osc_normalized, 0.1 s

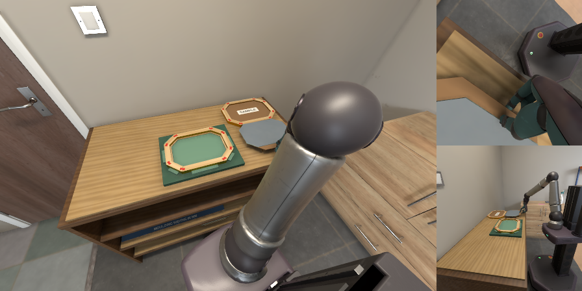R 321 -384 52, 72 -15 -68, -67 14 -73, 0, tips 16 37 124, 16 54 124, 6 45 63, -11 42 56, -22 42 51. Base. Camera 10 113 602, 59 -34 -73, -49 -87 0

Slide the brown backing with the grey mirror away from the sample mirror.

[-0.030, 0.006, 0.001, 0.000, 0.000, 0.000, 1.00, 0.000, 0.000, 0.000, 0.000, 0.000, 0.000, 0.000, 0.000, 0.000, 0.000, 0.000, 0.000, 0.000, 0.000, 0.000, 0.000, 0.000, 0.000]
